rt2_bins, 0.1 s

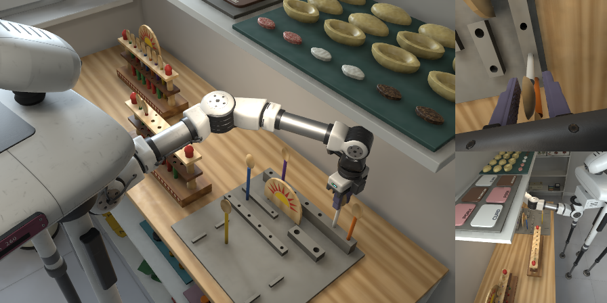R 720 -420 170, 0 -1 -100, 98 -20 0, 29. Base. Camera -81 -675 1101, 55 47 -69, 65 -76 0

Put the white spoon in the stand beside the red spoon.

0 128 128 128 128 128 128 254 128 128 128
